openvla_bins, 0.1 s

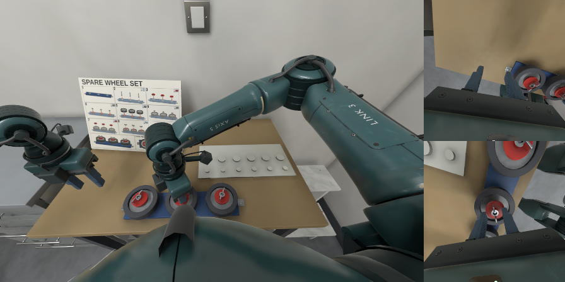R -94 153 414, -1 72 70, 52 60 -61, 33. L -350 120 403, 0 71 70, 99 -9 9, 47. Base. Head -10 45. Camera 484, 0 -71 -70

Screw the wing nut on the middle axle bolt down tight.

128 128 128 128 128 128 0 128 128 128 128 128 128 110 128 128 128 128 128
